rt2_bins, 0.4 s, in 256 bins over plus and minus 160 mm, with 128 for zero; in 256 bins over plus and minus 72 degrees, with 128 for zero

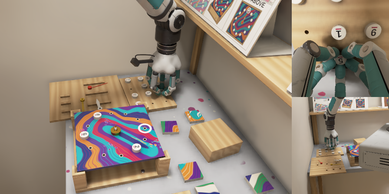R 632 -330 24, 0 0 -100, 95 -33 0, 17, tips 0 -17 144, 16 -5 144, 10 13 144, -9 13 144, -15 -5 144. Base. Camera -54 -497 510, 77 25 -59, 35 -94 5

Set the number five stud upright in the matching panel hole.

0 128 128 143 128 128 128 228 128 127 130 131 127 129 130 131 130 126 130 130 125 127 129 128 128 128
